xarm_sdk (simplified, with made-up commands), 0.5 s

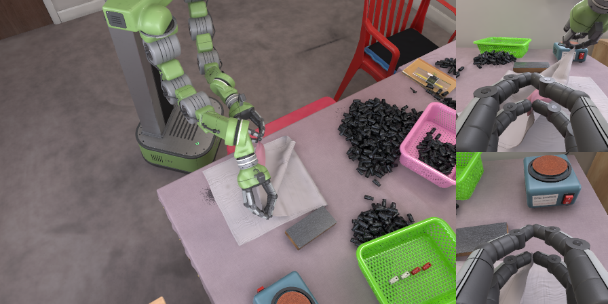R 590 -712 140, 51 -59 -62, -76 -65 0, 0, tips 18 -3 146, 18 6 148, -18 7 144, -18 -8 144. L 508 -432 119, 70 -70 -10, -71 -71 -1, 0, tips 18 3 146, 18 -6 147, -18 -7 144, -18 8 144. Camera 583 -1133 1087, -14 53 -84, 97 26 0
right.set_servo_cartesian([590.1, -712.2, 140.5, -179.9, -51.7, -49.4])
right.set_gripper_position(0)
right.move_thumb(18.4, -2.9, 146.3)
right.move_index(18.4, 5.8, 147.7)
right.move_middle(-18.4, 7.3, 143.8)
right.move_ring(-18.4, -7.5, 144.2)
left.set_servo_cartesian([508.0, -431.8, 118.7, -174.9, -84.0, -50.2])
left.set_gripper_position(0)
left.move_thumb(18.4, 3.1, 146.4)
left.move_index(18.4, -5.7, 147.3)
left.move_middle(-18.4, -7.1, 144.1)
left.move_ring(-18.4, 7.8, 143.9)

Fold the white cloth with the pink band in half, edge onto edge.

right.set_servo_cartesian([559.0, -751.5, 62.9, -180.5, -47.0, -52.5])
right.move_thumb(18.4, 29.6, 122.5)
right.move_index(18.4, -42.2, 106.9)
right.move_middle(-18.4, -32.2, 114.1)
right.move_ring(-18.4, 32.3, 113.4)
left.set_servo_cartesian([470.0, -471.5, 76.4, -177.4, -80.3, -52.0])
left.move_thumb(18.4, -30.6, 121.4)
left.move_index(18.4, 41.3, 107.5)
left.move_middle(-18.4, 32.9, 113.3)
left.move_ring(-18.4, -31.9, 114.1)
